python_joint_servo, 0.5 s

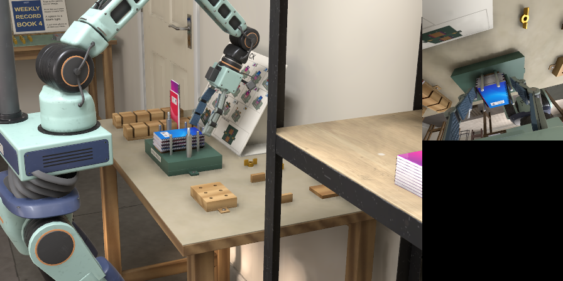R joints -9 46 -1 88 9 74 12, 451 104 102, -47 7 -88, -14 -99 -1, 95. Torso joints 362. Camera -421 -1491 662, 47 82 -32, 87 -49 0
arm.servo_j([-0.163, 0.799, -0.017, 1.528, 0.157, 1.298, 0.202])
arm.gripper.move(0.095)
torso.move(0.362)

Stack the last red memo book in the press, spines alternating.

arm.servo_j([-0.201, 0.627, -0.018, 1.517, 0.145, 1.377, 0.262])
